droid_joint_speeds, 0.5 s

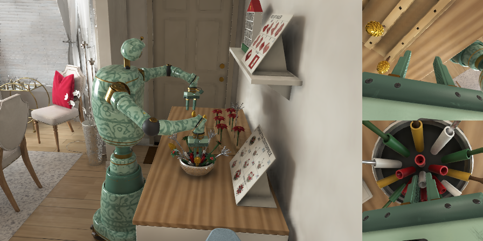R joints 70 42 -76 87 104 -103 -24, 513 -252 912, 0 0 -100, -99 -17 0, 15. L joints 98 58 -95 110 127 -98 31, 438 256 1033, -4 -13 -99, -77 -63 12, 48. Torso joints 372. Base. Camera 547 -1755 1691, -8 93 -35, 100 9 2

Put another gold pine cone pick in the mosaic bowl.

[-0.08, -0.03, 0.05, -0.05, -0.07, 0.02, -0.62, 1.00, -0.07, 0.33, 0.06, -0.22, -0.16, -0.17, -0.60, 0.56, 0.000, 0.000, 0.000, 0.000]
